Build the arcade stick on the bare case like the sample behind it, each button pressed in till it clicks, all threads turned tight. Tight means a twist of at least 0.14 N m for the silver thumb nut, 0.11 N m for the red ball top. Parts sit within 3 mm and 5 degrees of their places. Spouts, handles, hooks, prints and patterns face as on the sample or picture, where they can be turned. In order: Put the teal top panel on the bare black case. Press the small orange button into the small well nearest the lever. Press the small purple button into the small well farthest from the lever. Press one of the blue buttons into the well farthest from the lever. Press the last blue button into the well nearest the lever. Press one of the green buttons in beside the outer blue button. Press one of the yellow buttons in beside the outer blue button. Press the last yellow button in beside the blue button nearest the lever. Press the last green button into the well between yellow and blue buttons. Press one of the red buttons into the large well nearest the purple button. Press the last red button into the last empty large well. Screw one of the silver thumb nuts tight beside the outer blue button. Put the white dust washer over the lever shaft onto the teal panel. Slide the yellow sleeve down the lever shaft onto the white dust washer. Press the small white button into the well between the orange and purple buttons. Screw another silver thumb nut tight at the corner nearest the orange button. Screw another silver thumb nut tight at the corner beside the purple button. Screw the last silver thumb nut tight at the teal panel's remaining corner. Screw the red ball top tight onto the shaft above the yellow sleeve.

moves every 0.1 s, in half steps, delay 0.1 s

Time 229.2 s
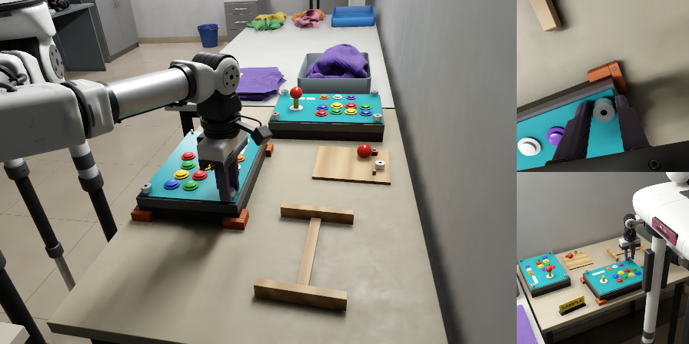C532 R479606403500600500477500403028e419538336

R500500500499390501500
R500500500500390500500e501506501
R500500500501390501500
R500500500501390501500
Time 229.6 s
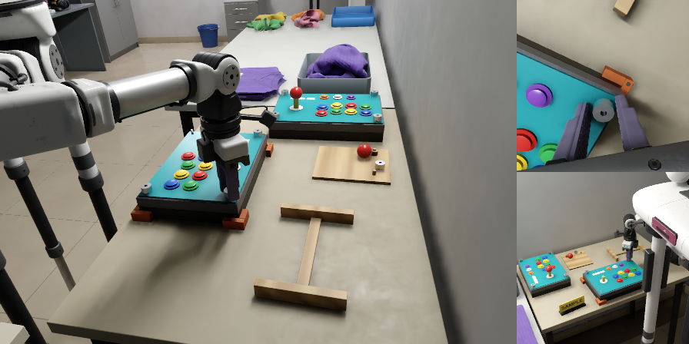C532 R478606403500600500556500417028e419537336

R500500500501388501500
R500500500501388501500
R500500500500390500500e501506501
R500500500500390500500
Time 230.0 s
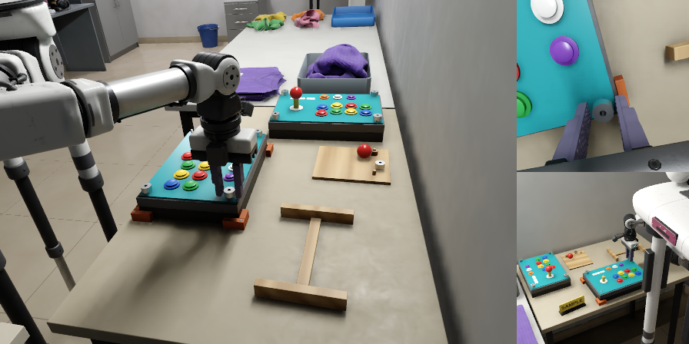C532 R478606403500600500599500486028e419537336

R500500500501388501500
R500500500500388503500
R500500500499390501500
R500500500500390500500e496506498
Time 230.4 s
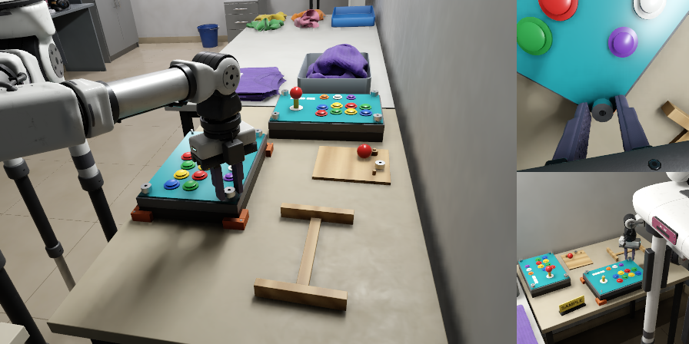C532 R478606403500600500577500564028e419537336

R500500500501390501500
R500500500501388501500
R501498499500388500500
R500500500499390501500
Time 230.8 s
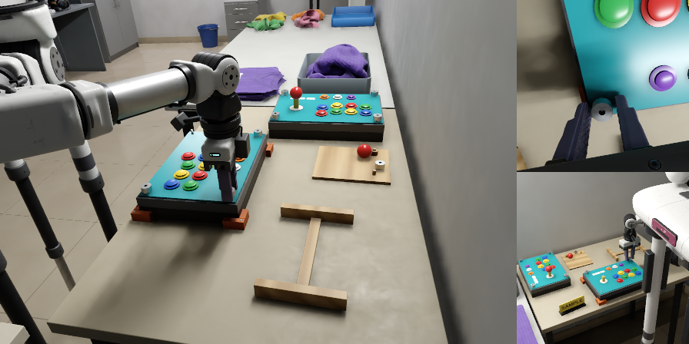C532 R479606403500600500504500600028e418538336

R500500500499390501500
R500500500501406501500
R500500500501448501500
hold
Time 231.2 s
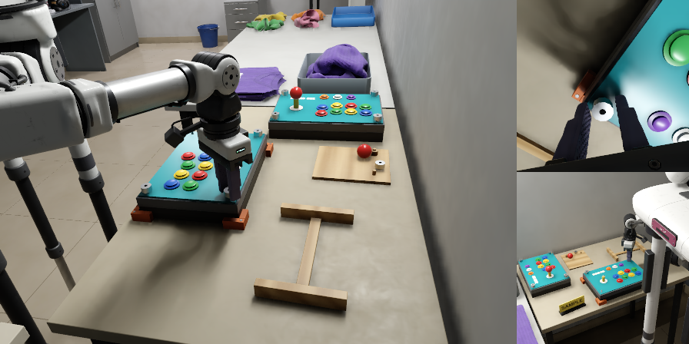C532 R478606403500600501437500577028e418537336

hold
R500500500500500500472
hold
hold
hold
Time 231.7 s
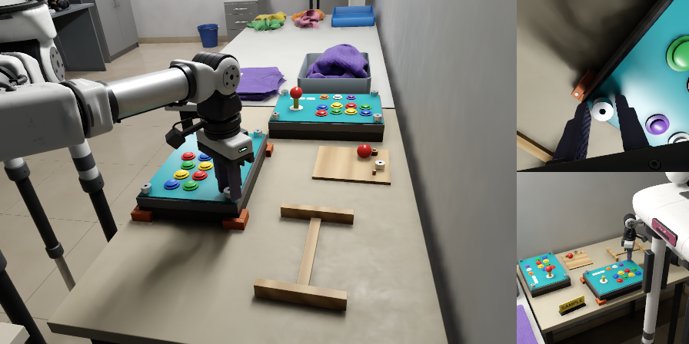C532 R479606403500600501435500576022e418538336

hold
hold
R500500500499518499500
R500500500499560499500e499502499
R500500500499596499500
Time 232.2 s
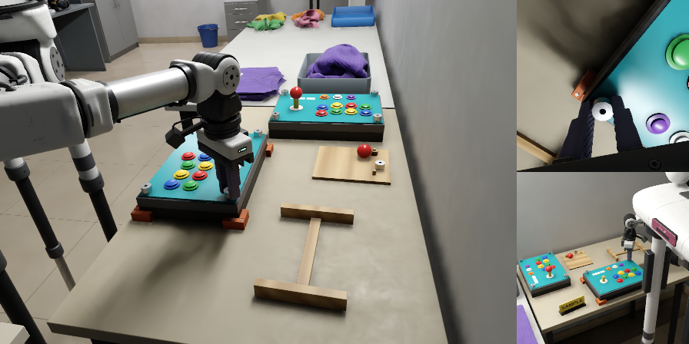C532 R479606403500600500439500579021e418537336

R500500500499610499500
R500500500499610499500e503502500
R500500500499610499500
R499500501499612499500
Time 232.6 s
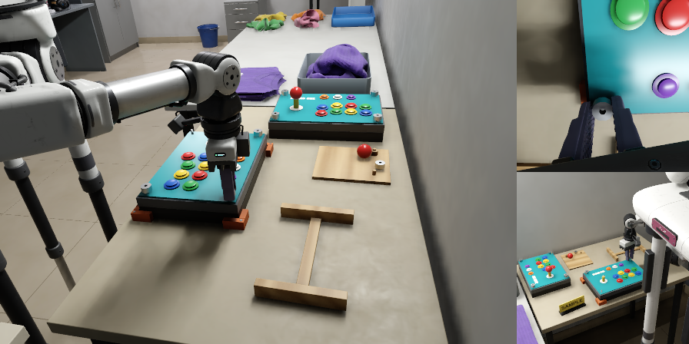C532 R479606403500600500511500599021e418538336

R499500501499612499500
R499502501499610499500
R499502501499610499500
R500502503499612499500
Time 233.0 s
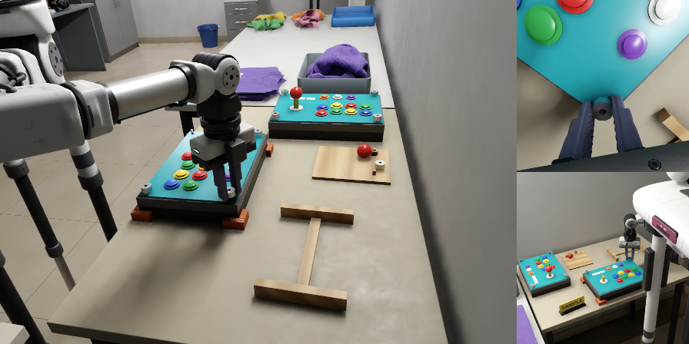C532 R479606403500600500581500559021e418538336

R500502503499612499500
R500502503501610499500
R500502503501610499500
R501502501500612497500e501508501
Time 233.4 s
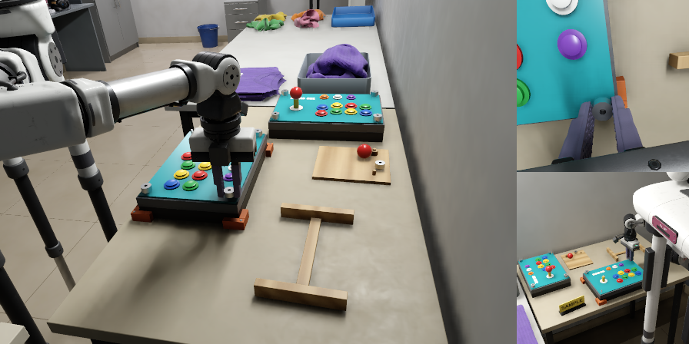C532 R478606403500600500598500480021e419537336

R501502501500612497500
R501502501500610497500
R501502501499610499500
R501502501499612499500
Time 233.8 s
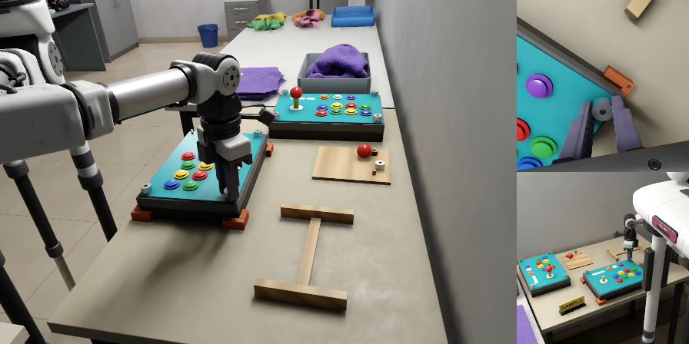C532 R478606403499600500551501414021e418538336

R501502501499612499500
R501502501497612497500
R503502500497610497500
R503502500499610499500
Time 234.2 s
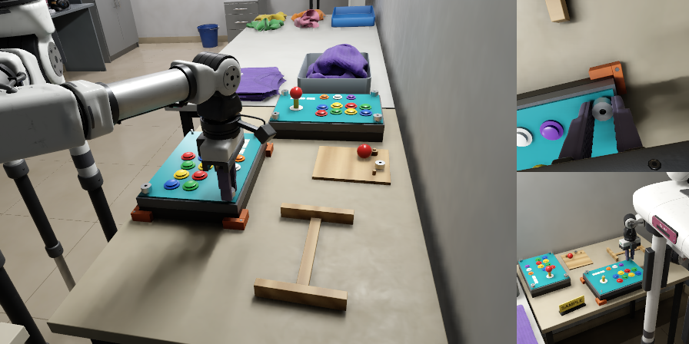C532 R478606403499600501470500405021e418538336

R503502500499612499500
R501502499499612499500
R501502499499612499500
R501502499499612499500e501508501
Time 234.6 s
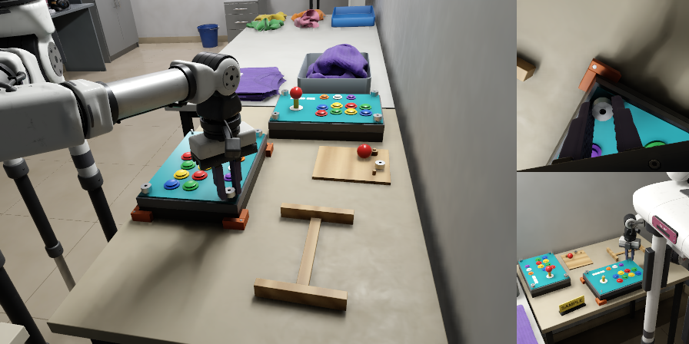C532 R478606403500600501409500458021e418537336

R501502499499610499500
R501502499499594499500
R500502500499552499500
hold
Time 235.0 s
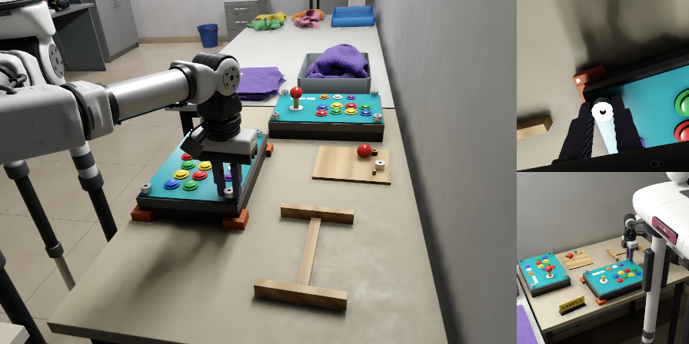C532 R478606403500600501406500535021e418538336

hold
R500502500500500500510
R500502500500500500508
hold
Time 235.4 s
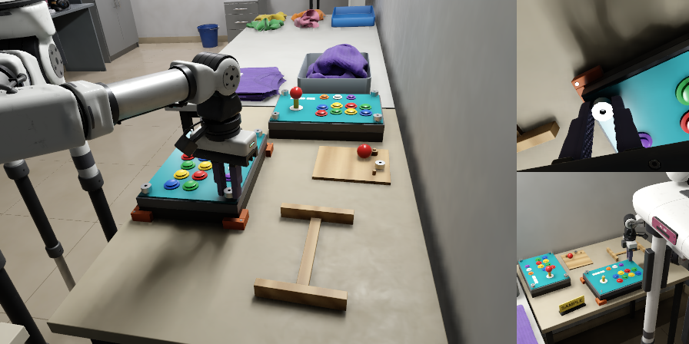C532 R478606403500600501409500541021e418538336

hold
R500500500500496500500
R500498500500460500500
R500498500500418500500
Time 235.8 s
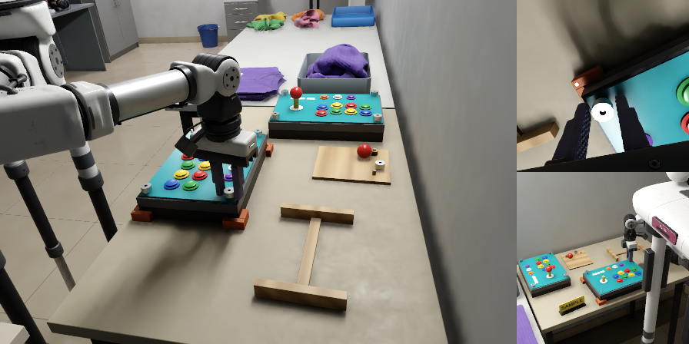C532 R478606403500600501409500541029e418538336

R500500500500394500500
R500500500500390500500
R500500500500390500500e501506501
R500500500500388503500
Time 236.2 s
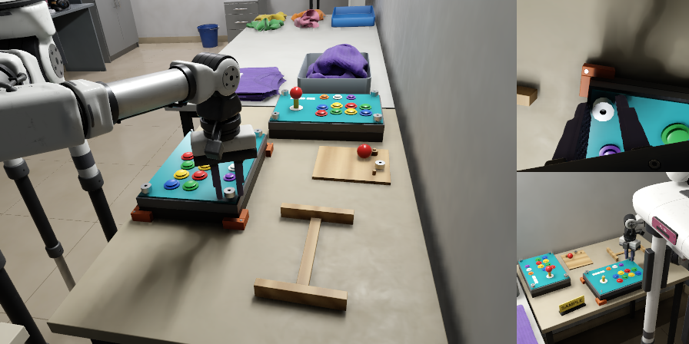C532 R478606403500600500404500471029e418537336

R500500500500388503500
R500500500500388500500
R500500500500390500500
R499500499501390501500e496506498
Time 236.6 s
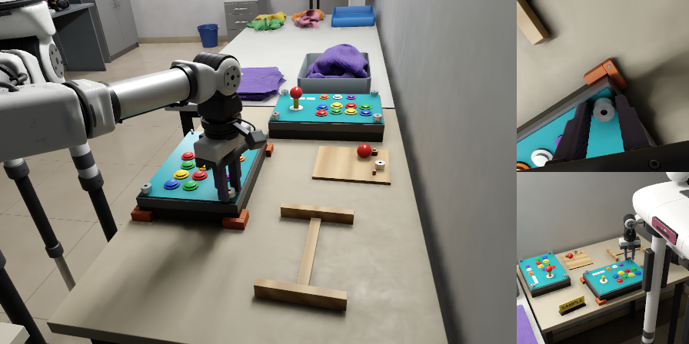C532 R479606403500600500457500410029e419537336

R500500500501388501500
R500500500501388501500
R500500500500388500500
R500500500500390500500
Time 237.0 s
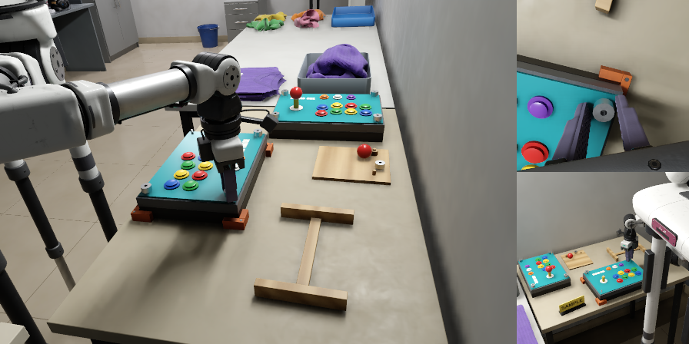C532 R478606403500600500538500408029e419538336

R501500499499390501500
R500500500500388503500
R500500500501388501500
R500500500501390501500e499506499
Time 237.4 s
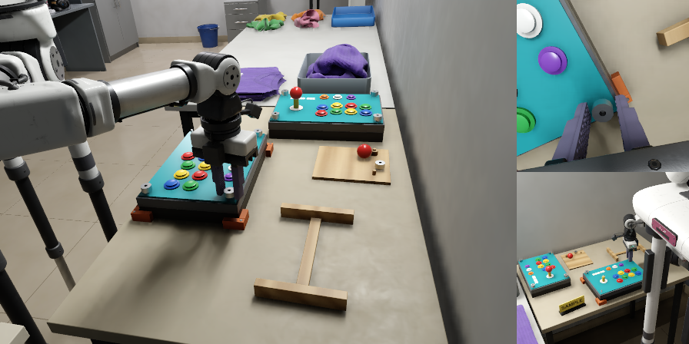C532 R478606403500600499594500467029e419537336

R500500500500390500500
R500500500500388500500
R500500500501388501500
R500500500500390503500e503504500
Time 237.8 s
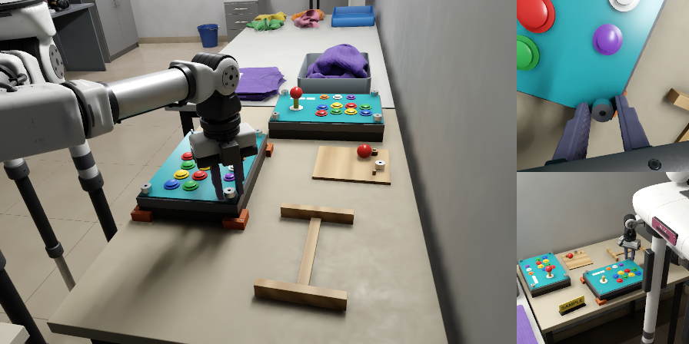C532 R478606403501600500588500547029e418538336

R500500500499390501500
R500502500500388500500
R500502500501388501500e496502498
R500500500500388503500
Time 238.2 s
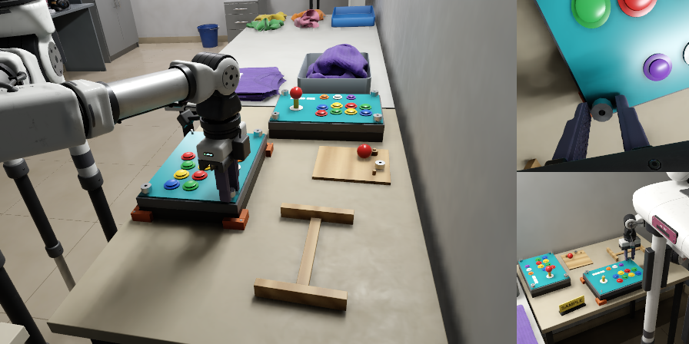C532 R478606403501600500524500597029e418538336

R500498500499388501500
R500498500500392500500
R500500500501428501500
R500500500501470501500
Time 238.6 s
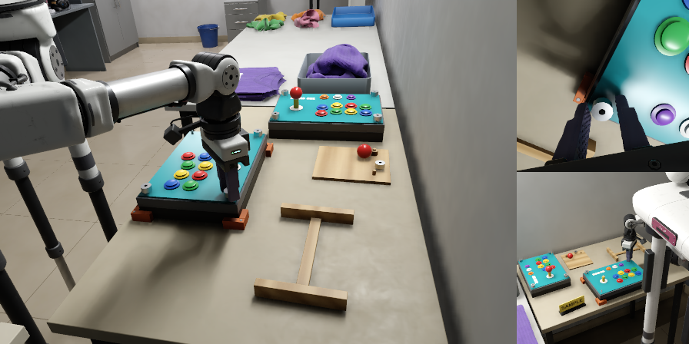C532 R478606403501600500445500583029e418537336

R500500500500494500500
R500500500500500500471
hold
hold
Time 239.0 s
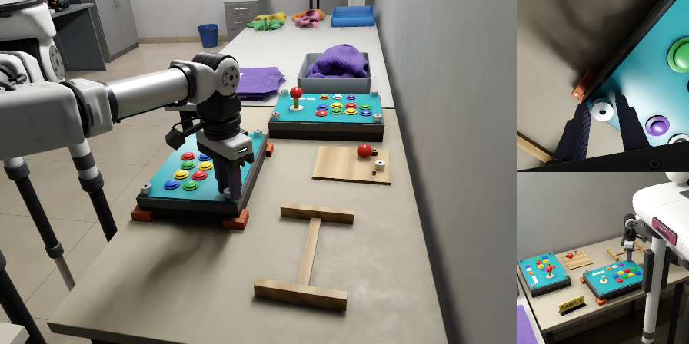C532 R478606403500600500434500575029e418537336

hold
hold
hold
R500500500500504500500
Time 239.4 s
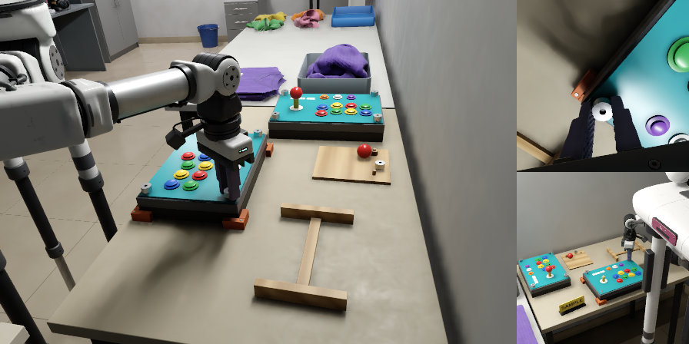C532 R479606403500600500434500575019e418537336

R500500500499538499500e499504499
R500500500499582499500
R500500500499604499500
R500500500499610499500
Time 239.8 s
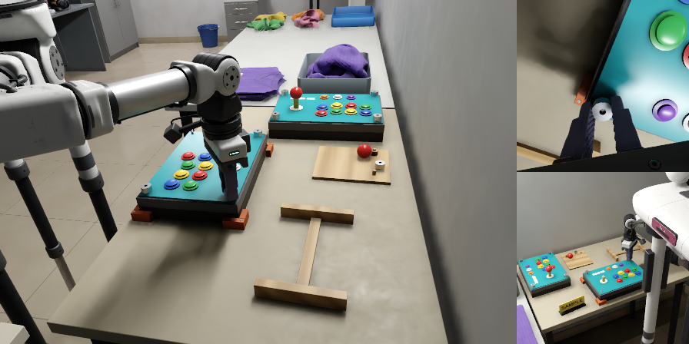C532 R479606403500600500469500595019e418538336

R500500500499612499500e499502499
R500500500499610499500
R500500500499610499500
R500500500499612499500e500502500
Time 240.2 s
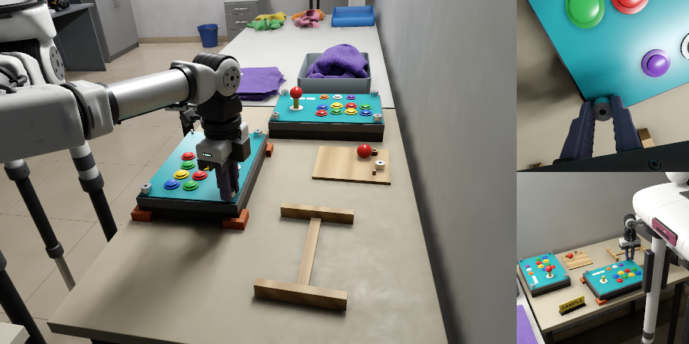C532 R479606403500600501549500587019e418538336

R499500501499612499500
R499500501499610499500
R500500503499610499500
R501500501499612499500e503502500
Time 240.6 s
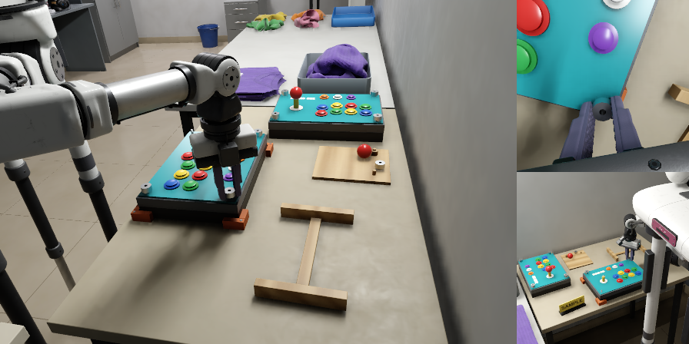C532 R478606403500600500598500522019e418538336

R501500501499612499500
R501500501499610499500
R501500501499610499500
R501500501499612499500e503502500
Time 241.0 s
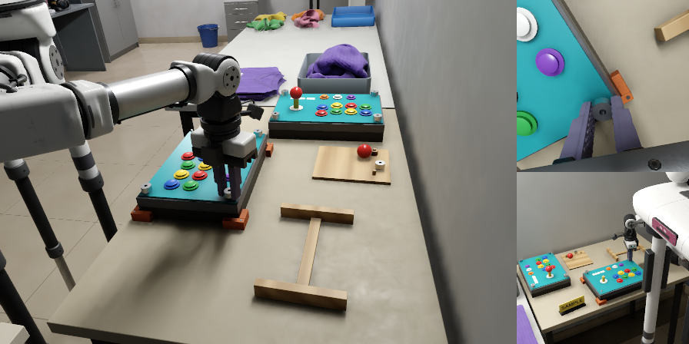C532 R478606403499600500582501443019e418538336

R501500501499612499500
R501502501499610499500
R501502501497610497500
R501502501497612497500
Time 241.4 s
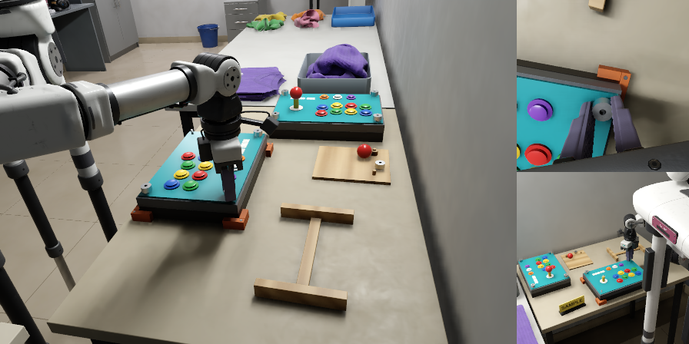C532 R478606403499600501513501401019e419538336

R501502501499612499500
R503502500499612499500
R503502500499610499500e499508499
R503502500499610499500
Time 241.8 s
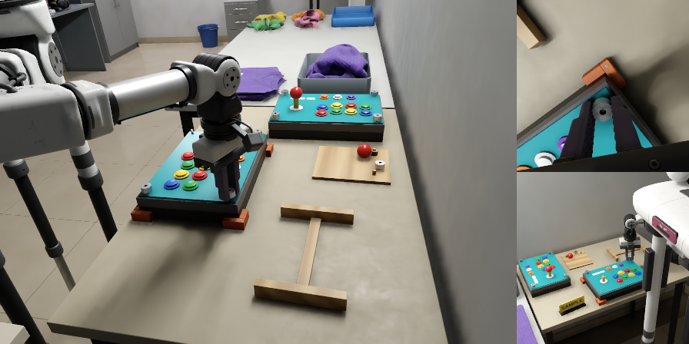C532 R478606403499600501435500424019e418538336

R501502499499612499500
R501502499497612497500
R501502499497612497500
R500502500499608499500
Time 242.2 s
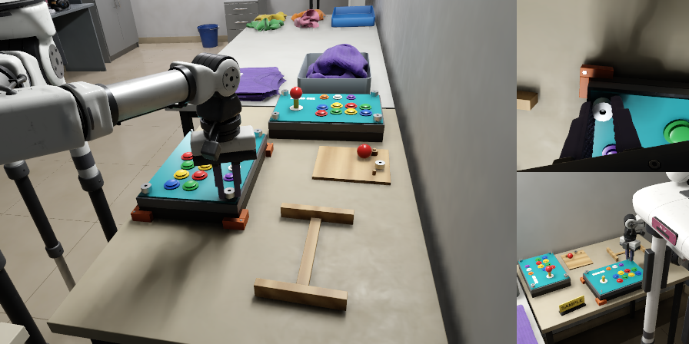C532 R478606403500600501400500497019e418538336

R500502500500574500500
R500502500500530500500
hold
hold
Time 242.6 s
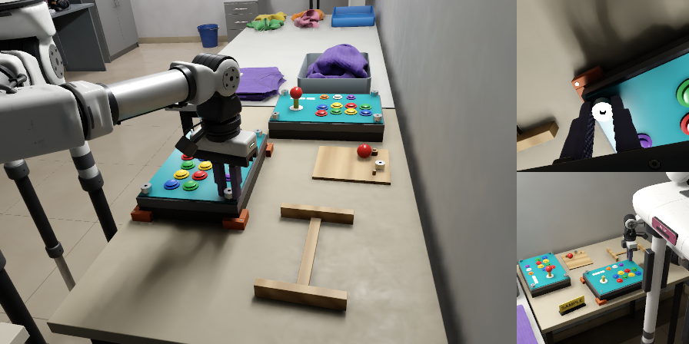C532 R478606403500600501408500540019e418538336

R500502500500500500510
R500502500500500500509
hold
hold
R500498500500480500500
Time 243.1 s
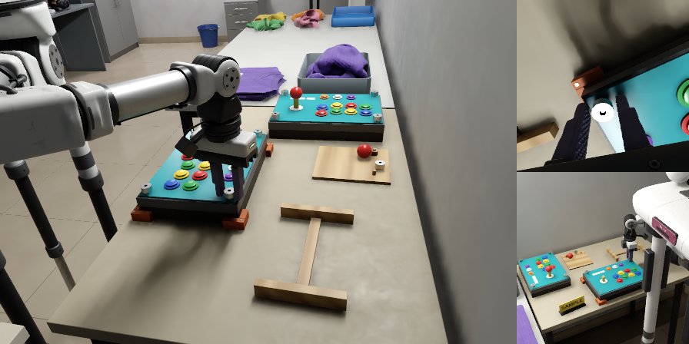C532 R478607403500600501409500541028e418538336

R500498500500438500500e500504500
R500500500500404500500
R500500500500392500500
R500500500499390501500
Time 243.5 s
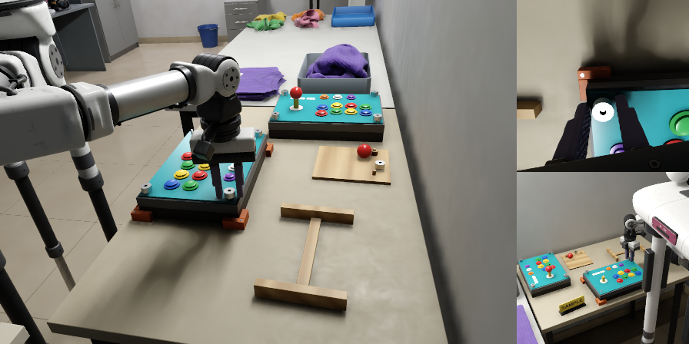C532 R478606403500600501400500491028e418539336

R500500500499390501500e504502502
R500500500501388501500
R500500500501388501500
R500500500501390501500
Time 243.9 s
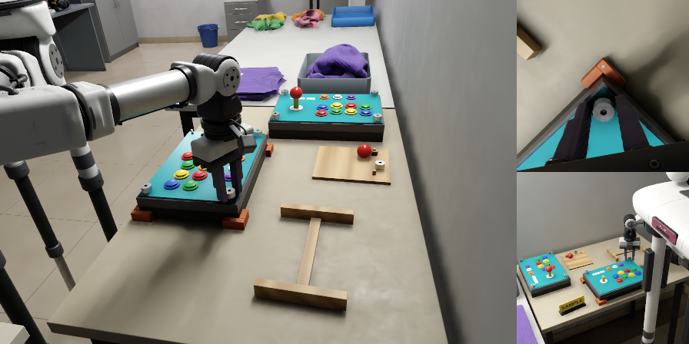C532 R478606403500600500440500420028e419538336

R500500500500390500500
R500500500500390500500e501506501
R499500499500388500500
R500500500501388501500
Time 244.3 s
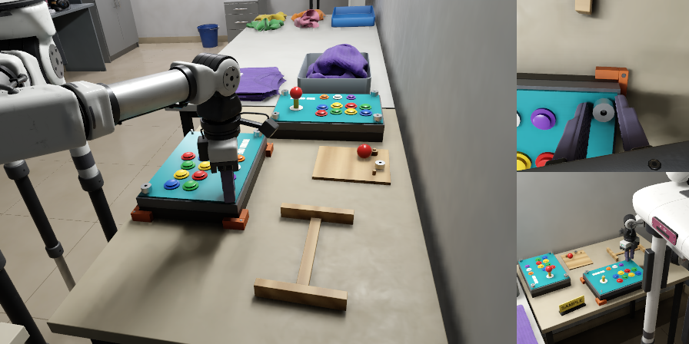C532 R478606403500600500518500402028e419538336

R500500500500390503500
R500500500499390501500
R500500500500388500500e497504500
R500500500501388501500
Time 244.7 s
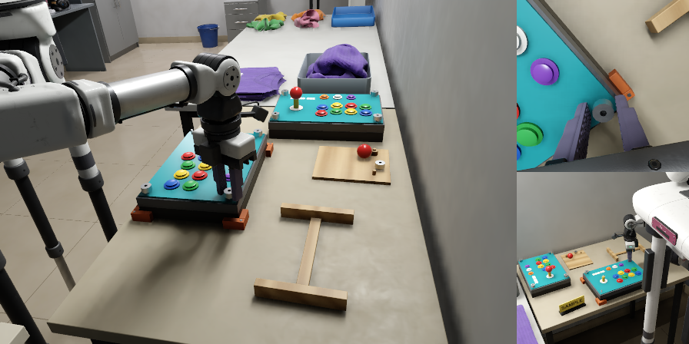C532 R478606403500600499585500448028e419537336

R500500500501390501500
R501498499501390501500
R500500500499390501500
R500500500499390501500
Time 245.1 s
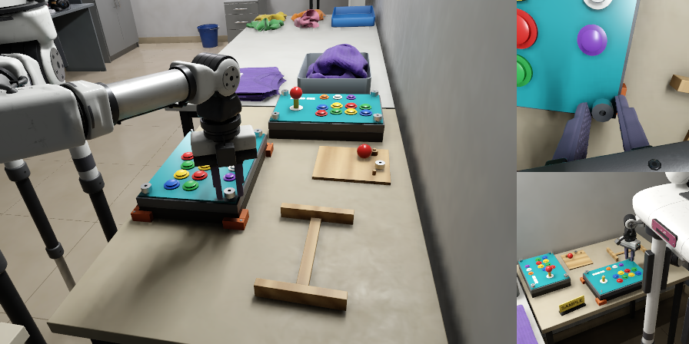C532 R479606403500600500596500528028e418538336

R500500500501388501500
R500500500501388501500
R500500500500390500500
R500502500500390500500
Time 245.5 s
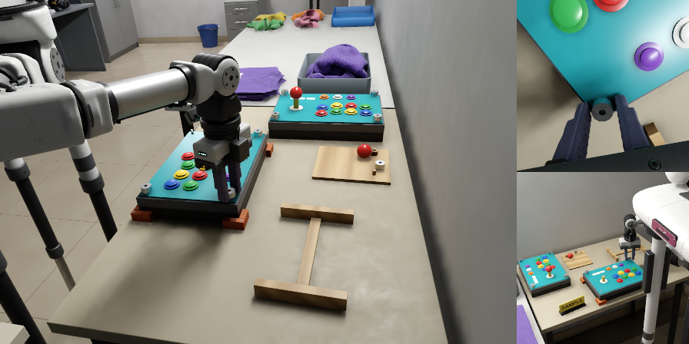C532 R478606403500600500544500590028e418538336

R500500500500388503500
R500500500500388503500
R500500500500390500500
R500500500500408500500
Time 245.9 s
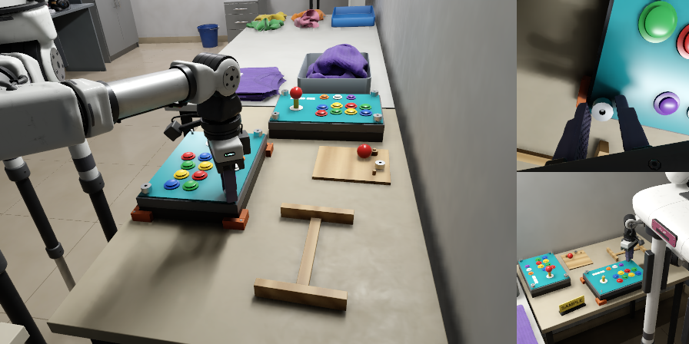C532 R479606403500600500463500593028e418537336

R500500500500448500500
hold
hold
R500500500500500500472
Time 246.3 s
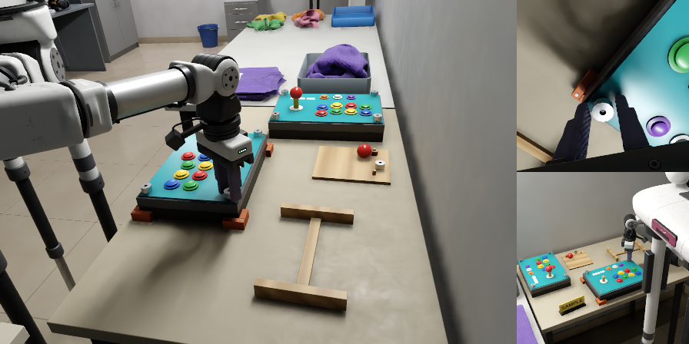C532 R478606403501600500435500576028e418537336

hold
hold
hold
hold
hold
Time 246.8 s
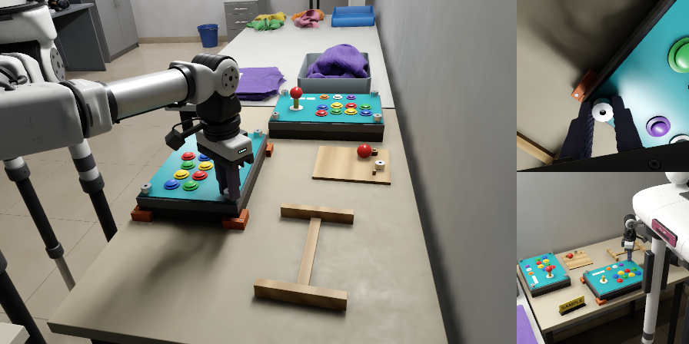C532 R478606403501600500434500575021e418537336

R500500500500518500500e503510500
R500500500500560500500
R500500500500596500500
R500500500500610500500
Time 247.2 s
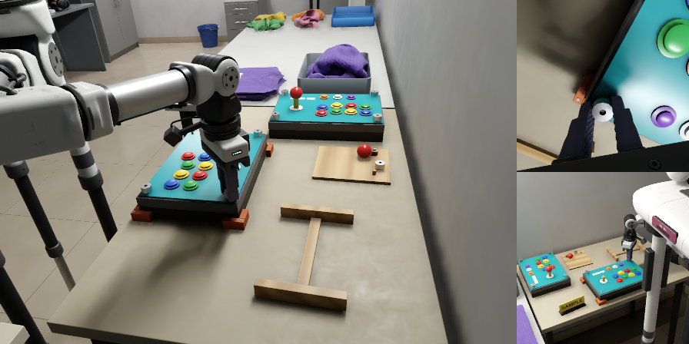C532 R478606403500600500460500591021e418538336

R500500500499612499500
R500500500499610499500
R500500500499610499500
R500500500499612499500
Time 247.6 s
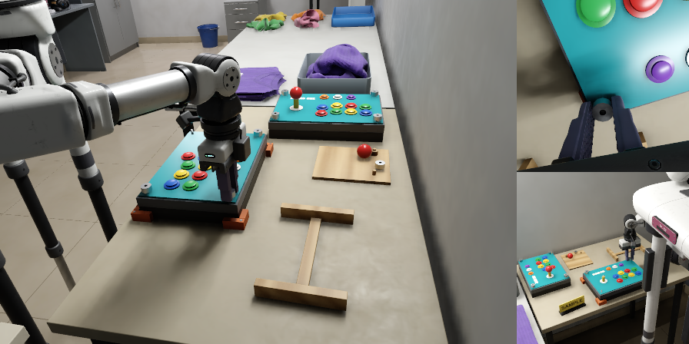C532 R478606403500600500540500592021e418538336

R500500500499612499500
R500500500499610499500
R500500500499610499500e500504500
R500500500499612499500
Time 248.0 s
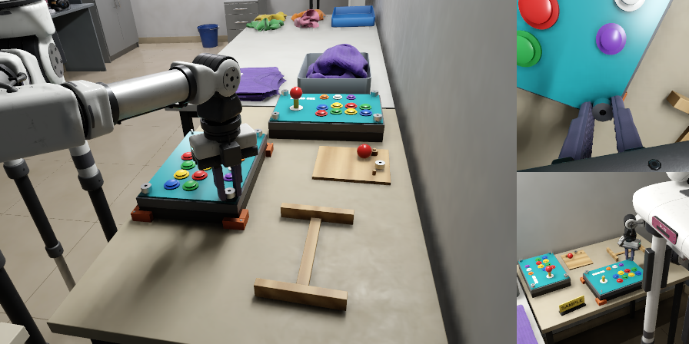C532 R478606403500600500595500532021e418538336

R501500501499612499500
R501500501499610499500
R501500501499610499500e503504500
R501500501499612499500
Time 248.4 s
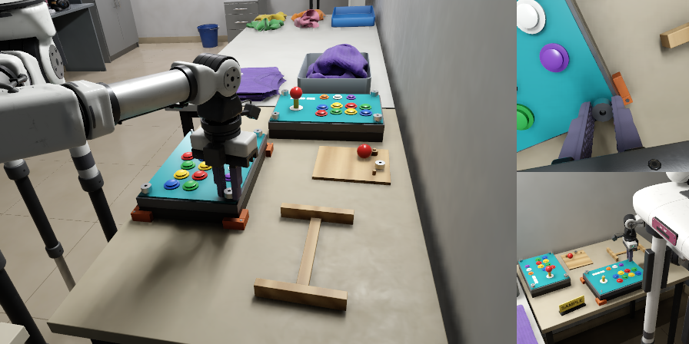C532 R478606403499600500587501451021e419538336

R501500501499612499500
R501500501499612496500
R501500501497610497500
R501500501499610499500
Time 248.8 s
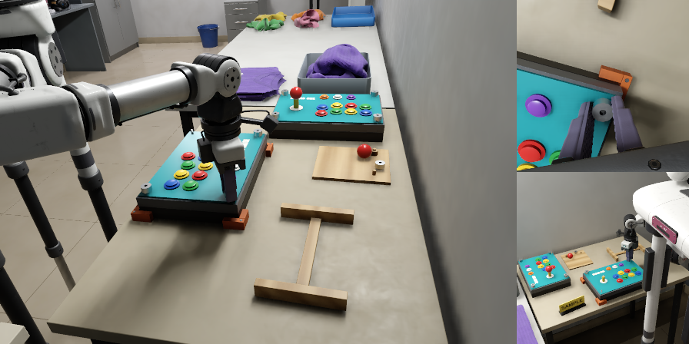C532 R478606403499600500522500402021e419538336

R501500501499612499500
R500500500499612499500
R500500500497610497500e501506501
R500500500499610499500
